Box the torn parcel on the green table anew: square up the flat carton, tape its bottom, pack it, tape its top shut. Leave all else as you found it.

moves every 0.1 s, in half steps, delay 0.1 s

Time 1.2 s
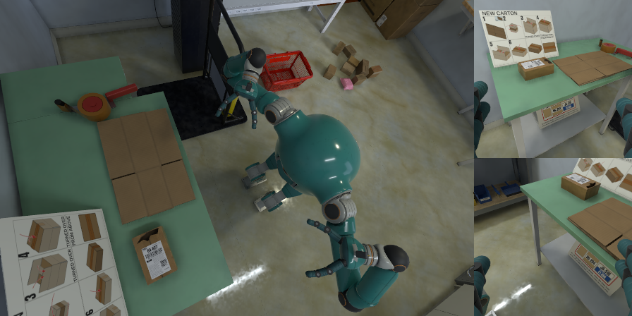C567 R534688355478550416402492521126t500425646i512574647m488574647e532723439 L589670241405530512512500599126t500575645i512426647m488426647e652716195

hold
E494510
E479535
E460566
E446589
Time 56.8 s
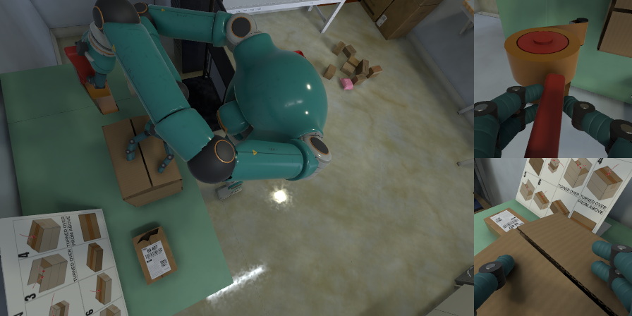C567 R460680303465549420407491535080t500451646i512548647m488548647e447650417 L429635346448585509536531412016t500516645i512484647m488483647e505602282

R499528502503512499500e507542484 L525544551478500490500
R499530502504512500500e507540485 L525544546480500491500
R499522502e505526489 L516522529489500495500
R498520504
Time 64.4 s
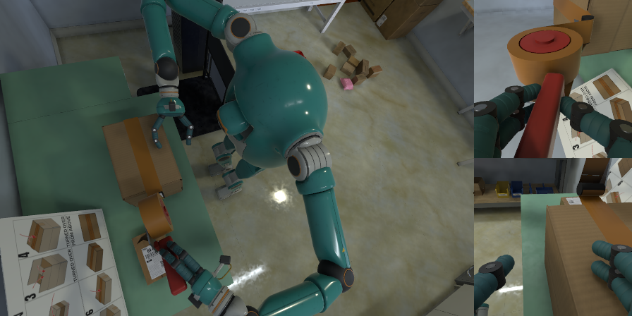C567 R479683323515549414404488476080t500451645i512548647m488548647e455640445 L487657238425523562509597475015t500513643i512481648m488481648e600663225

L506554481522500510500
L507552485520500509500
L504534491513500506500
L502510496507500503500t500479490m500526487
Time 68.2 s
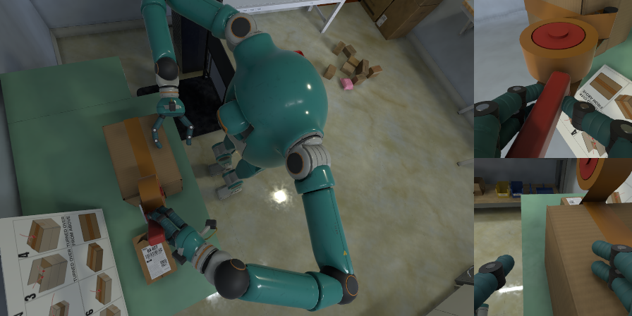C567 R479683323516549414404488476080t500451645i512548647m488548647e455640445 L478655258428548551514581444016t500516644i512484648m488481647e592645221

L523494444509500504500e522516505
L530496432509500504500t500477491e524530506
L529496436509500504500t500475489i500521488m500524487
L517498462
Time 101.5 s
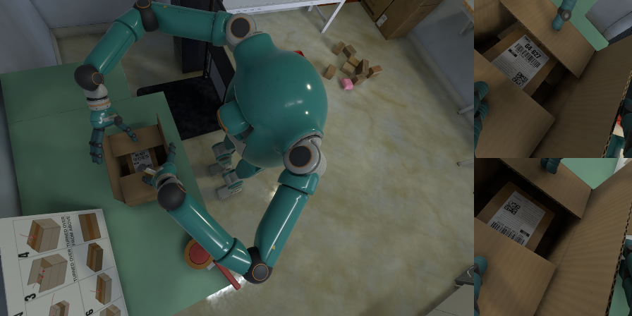C567 R431700319521577440445458427126t500424645i512574647m488574647e448653423 L468698309472574560551458575126t500576645i512426647m488424646e544667230

R514524504496486500500 L484522493505486502500
R522514514496484500500i500499500 L476514485504484500500m500502501
R527510519499486502500 L473510481498486490500t500498501
R524510520504488506500t500497499i500497501 L473508481494488480500m500497499
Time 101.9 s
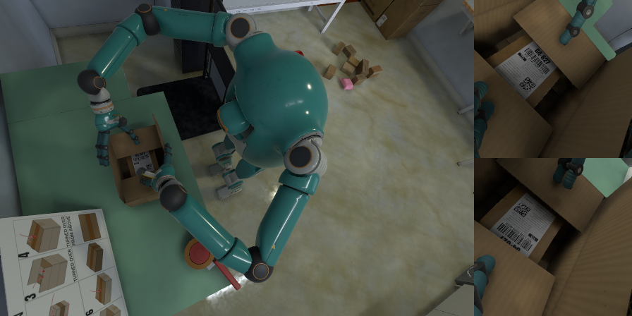C567 R435702320527576441453457423126t500431647i512576646m488574647e449655423 L464700307467574558543457579126t500577645i512426647m488432649e544668230

R516508518507484510500t500495498 L480506480490486474500t500497501m500494498
R508506517510478511500t500493498i500496502 L489504480488480473500m500491497
R502502516515474511500t500491497i500495502 L496502480483476475500t500495502m500489496
R499500517520470513500t500489497i500493503 L499498482479474478500m500488495
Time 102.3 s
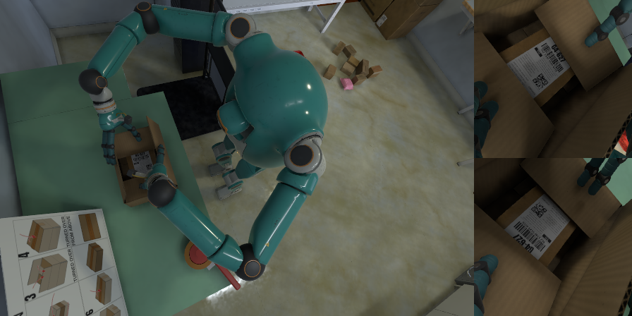C567 R437702323529581449465460415126t500433648i512579645m488574647e448653421 L463701304474584548527459587126t500578644i512426647m488433649e537663232

R497496516526470511500t500487495i500491503 L501494483476476480500t500493503m500487495
R496494514529472509500t500487495i500490504 L502492486472476483500m500486494
R499492513532476508500t500488495i500489504e493462442 L501490487469478491500t500492503
R502488510533480504500t500494497i500486505e496460437 L500486491467480496500t500491504m500499499
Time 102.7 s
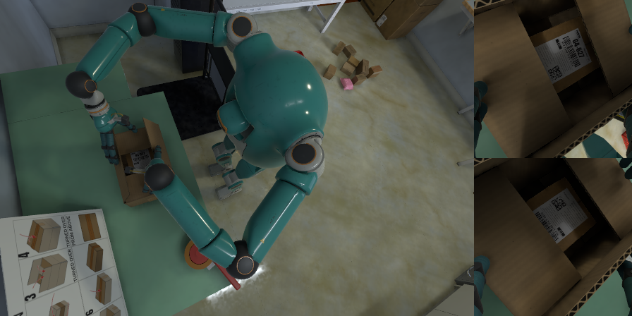C567 R436700325531589468480474406126t500422645i512581643m488574647e447648414 L464699302478593530512472595126t500579644i512426647m488422645e532657234

R504486506537482501500t500503501i500484506 L499484493463480499500t500490504m500505502
R505486502538484499500t500506502i500483507 L498484495462482501500t500489505m500506503
R509488504538488497500t500505502i500482507 L494488495462484503500t500489504
R514492504537488497500i500481507 L491490496462486503500t500489504
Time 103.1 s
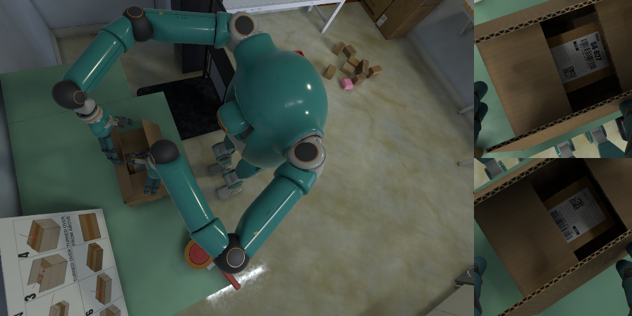C567 R435696326533594493489497401126t500423645i512580644m488574647e447641400 L464695301475597504503496600126t500578644i512426647m488424646e524650238

R520500505533488495500i500481507 L485498493467492505500t500489504
R525510507524488495500i500480507 L479510488473498506500t500489504
R533522510509488495500i500480507 L474524484487502505500
R537532515496488494500 L473534481498504505500
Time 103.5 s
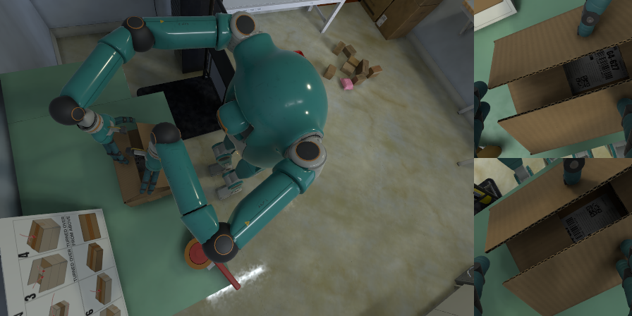C567 R440696327536593512495514401126t500425645i512573647m488574647e449640389 L460696301471595486502515599126t500575645i512426647m488426647e516646245

R536542514488490488500 L476544480505506504500
R528542510487494485500 L479544484506506505500e517522486
R518530508491498490500i500494501 L486532487503504503500t500492503
Ri500506498m500496502
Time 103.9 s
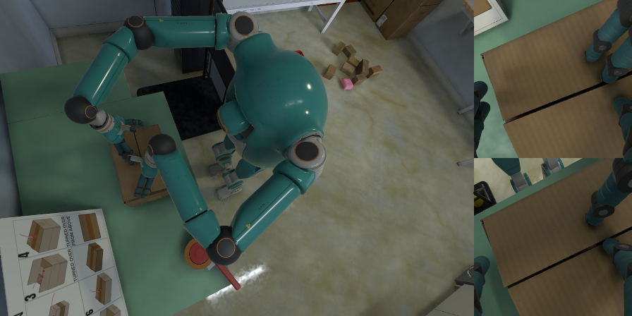C567 R446703329541591503499504400126t500425645i512559652m488578645e447645397 L456703299467594493507510599126t500572647i512426647m488426647e519650242

R503508503503498497500i500513496m500494502 Lt500494502
Ri500513496m500493503 L499506493t500495502
Ri500509497m500492503 Lt500496501
R502500501t500505500i500500498m500489503 L501498494t500495500i500504500m500504500
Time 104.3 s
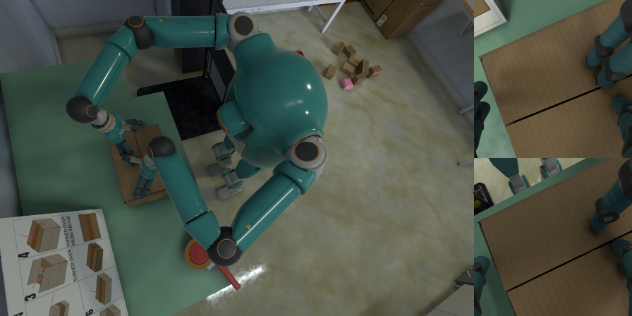C567 R446703329542591503499504400126t500425645i512572648m488579645e447646397 L456703299467594493507510599126t500572647i512426647m488426647e519650242

R492464499t500513500i500490499m500483502 L510464498t500490499i500512500m500512500
R480426495503500497500e501458483 L522426501497500501500i500512500m500512500
R477418496498510495500t500510500i500490500m500486501e501456494 L524414491502508505500t500490499i500511499m500511499
R485434500494520493500t500507500i500489500m500487500 L521424477505516509500t500492500i500511500m500511500
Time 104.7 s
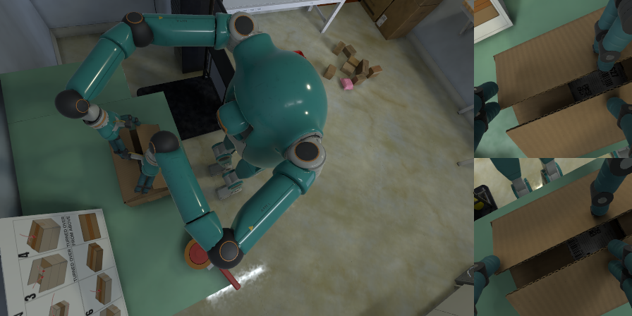C567 R443691328544590502496504400108t500438646i512562647m488562647e447639395 L459691298465593494509510599106t500562646i512439647m488439647e521644240

R489456504489530491500i500488500m500488500 L518440460511526516500t500494500i500511500m500511500
R495474506485540489500t500505500i500490500m500489500 L516458446513534519500t500495500i500512500m500512500
R500486511482546486500t500505500i500496500m500495500 L517470433517538521500t500494500i500511500m500511500
R500486511480546487500t500507500i500497500m500497500 L523476429517536521500t500493500i500512500m500512500
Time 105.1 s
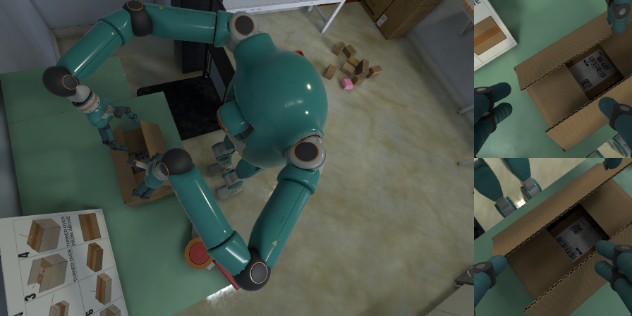C567 R442684328547587484473496404090t500444646i512550647m488550646e447639403 L462681290455589509527504596087t500556646i512451647m488451647e534642231

R499490513480546487500t500501500i500496500m500495500 L538488425517532521500t500492500i500512500m500512500e637492454
R501488512481546485500t500513500i500485499m500485499e508510585 L550498422517528516500t500491500i500512500m500512500
R501490512482546486500t500503500i500499500m500499500 L561508418518522514500t500491500i500511500m500511500
R501490512482548486500t500509499i500496500m500497500 L566514416518520513500t500491500i500505500m500505500
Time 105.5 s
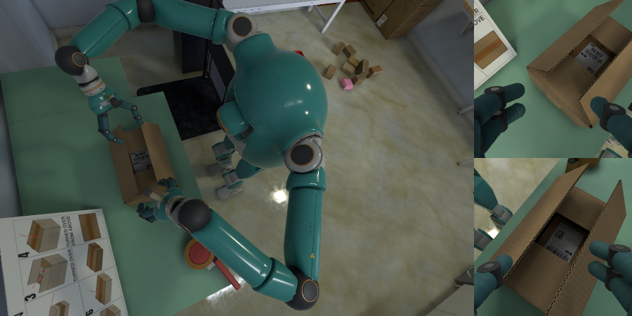C567 R442681330544576452438487423070t500454646i512541646m488541646e448642426 L473679272448579534549495587061t500545646i512466647m488467647e570639220

R502492510481548485500t500497499i500507500m500507500 L569516415517520512500t500491500i500505500m500504500
R502490510480546487500m500505500 L568516417517520512500t500488500
R501490512480546487500t500496500 L570518417517520512500t500497499i500504499m500504499
R502490510480546487500 L571518420515520511500t500489498i500510498m500511498
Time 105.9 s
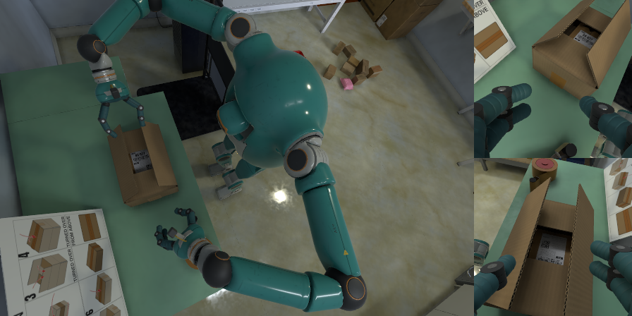C567 R442679332529564429414486451079t500451645i512547647m488547646e454644442 L487682254448568551561489578046t500534646i512471647m488470647e592632222

R504492506482546487500e530486560 L573518425510518511500t500497500i500501500m500502500
R505492502483542488500e525478546 L571518433507514510500t500489498i500506499m500506499
R506496496488528492500 L553514456504508506500t500501501i500495501m500495501
R506502492494514495500 L530510476502506505500
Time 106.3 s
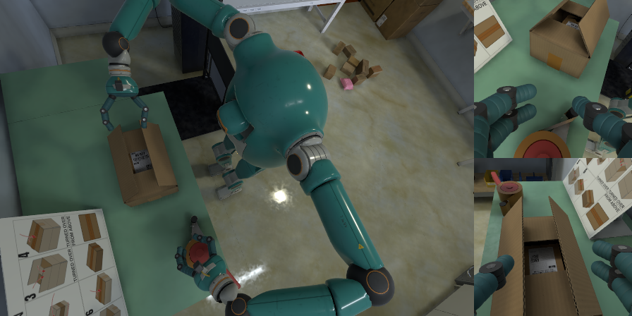C567 R443677332513554417403489478080t500451645i512548646m488548646e458641451 L500685241448562559569489572033t500527644i512476646m488476646e599626224

R505500489 L517504486t500504501
R505502489498504499500 L516506488e506498505
R506504487498504499500 L516506488499502502500e510504502
R506502487498504499500 L518506488e511508505
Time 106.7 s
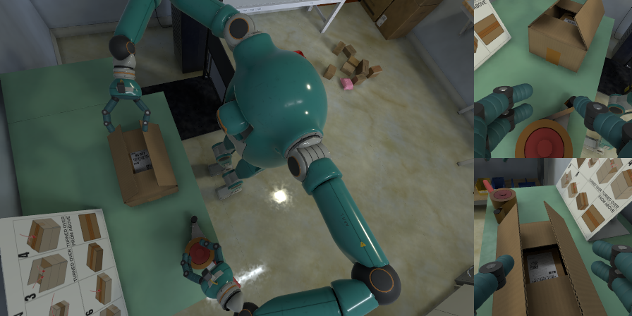C567 R444677330509552415402490484080t500451645i512548646m488548646e458640451 L505686237448560561571490570042t500530646i512471647m488471647e600622226

R505502489498504499500 L516502488e512506503
R504504491499506497500 L519506487500500500500
R507500490 L516502488499502502500
R513506475498504499500 L529508480498502504500
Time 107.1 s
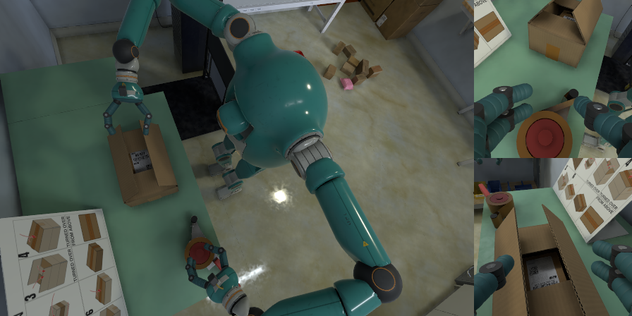C567 R445678327506551414401491487080t500451645i512548646m488548646e458639450 L509687235448560561571491570042t500530646i512471647m488471647e603625226

R525512443498506499500 L554512458499504508500e555576505
R538518416500506500500 L577520440499504508500e564606509
R543526408500506500500e464516414 L584526435499504508500e556606516
R538536421500508500500 L576534444499506508500e535588516
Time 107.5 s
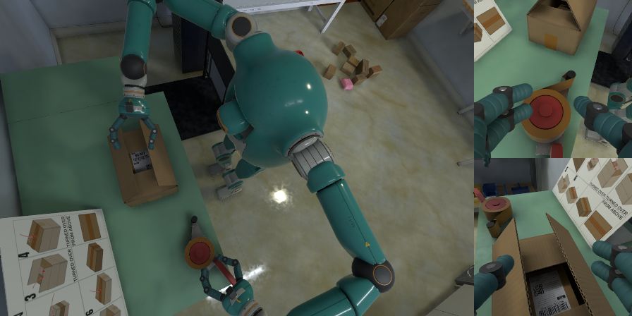C567 R451680314504550414401490490080t500451645i512548646m488548646e453638441 L520689226446557562573496568042t500530646i512471647m488471647e613638227

R526560446501512498500 L558552458501506507500
R515560467499520502500 L536564472504504511500
R508568486500530500500 L520588485507502510500
R506560496500538500500 L507584494506500507500
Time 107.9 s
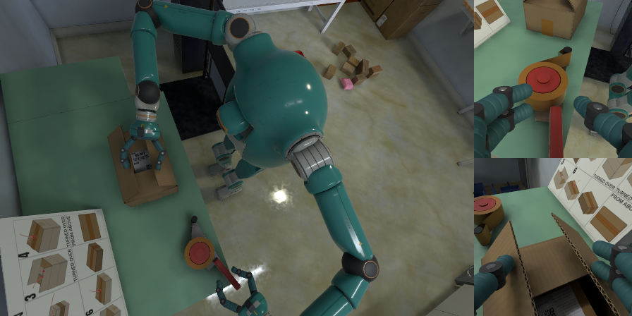C567 R456694303491550414401491505081t500451645i512548646m488549646e451660428 L532704217444551565575500566042t500530646i512471647m488471647e617659230

R503550499500546500500 L500550500
R502542501500546500500e534598469 L498514499500500500500
R501540503502540501500m500499500
R499542502502532501500
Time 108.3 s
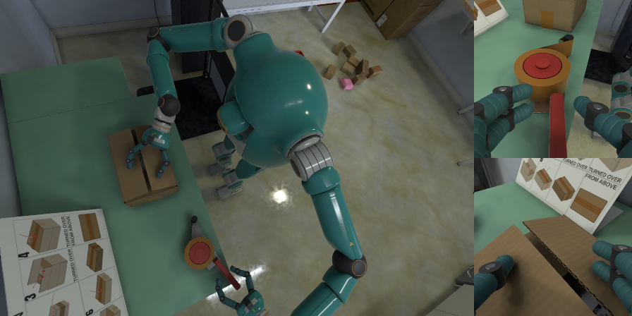C567 R456701303469550419405491531081t500450645i512548646m488549646e456677423 L532710217443550566576500566042t500530646i512471647m488471647e615663231

R500544500503526499500
R499540502503520499500m500498500
R498530504
Rm500498501
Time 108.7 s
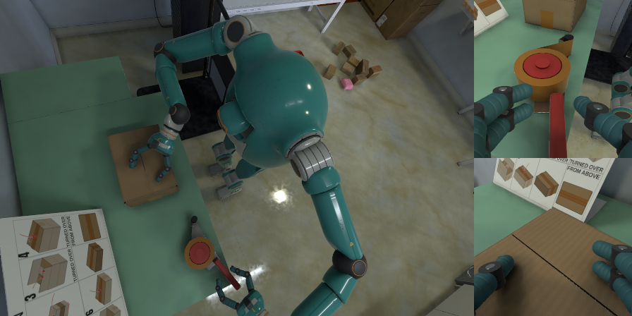C567 R456704303456548424411491545081t500451645i512548646m488549646e462688418 L532710217443550565576500566042t500530646i512471647m488471647e615663231

Rm500497501
Rt500500501
hold
hold
L496498498
Rm500496500
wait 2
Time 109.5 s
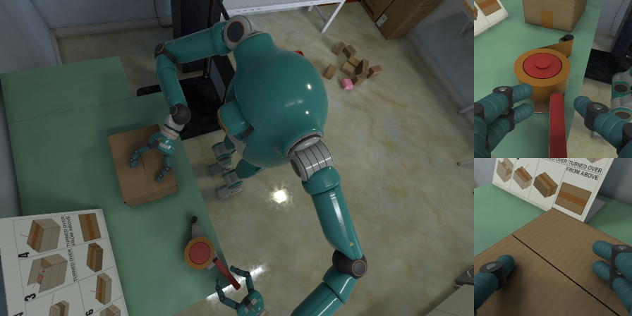C567 R456704303456547424411491545081t500451646i512548646m488549647e462688418 L532710217443550565576500566042t500530646i512471647m488471647e615663231

L493528510502498501500
L490558522504496502500
L491568525505496504500
Rm500495500 L492560518e497534512
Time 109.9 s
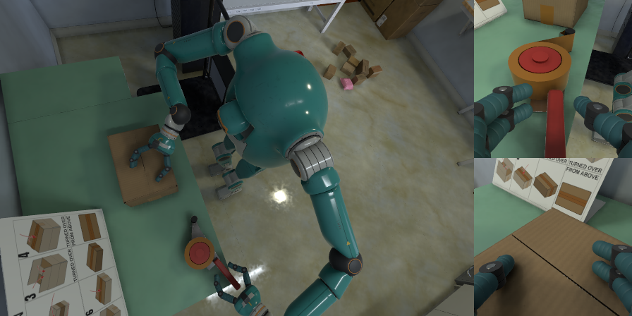C567 R456704303456547424411491545081t500451646i512548646m488549647e462688418 L530719221441547565574500567042t500530646i512471647m488471647e615670233

L492554512
L492542507500498500500
L497526503
Rt500501500 L497510501
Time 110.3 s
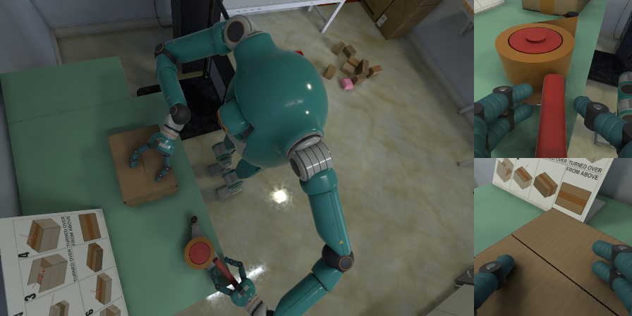C567 R456704303456547424411491545081t500451646i512548646m488549647e462688418 L529728223440547565574500568042t500530646i512471647m488471647e614675234

Rm500495501
hold
Lt500496500i500504500m500504500
Lt500495500i500505500m500505500
Rt500501500m500494500 Lt500495500i500505500m500505500
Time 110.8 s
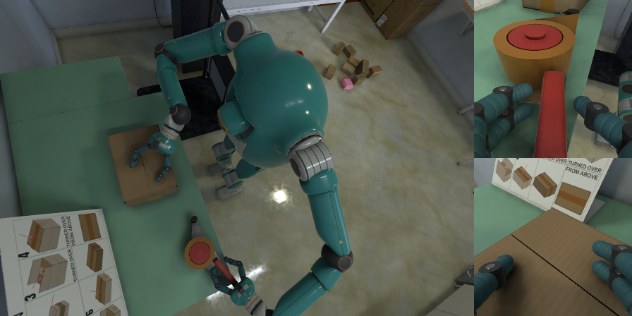C567 R456704303456547424412491546081t500451646i512548646m488549647e462688418 L529728223440547565574500568038t500528646i512473647m488473647e614675234

Lt500495500i500505500m500505500
Lt500495500i500505500m500505500
Lt500495500i500505500m500505500
Lt500495500i500505500m500505500
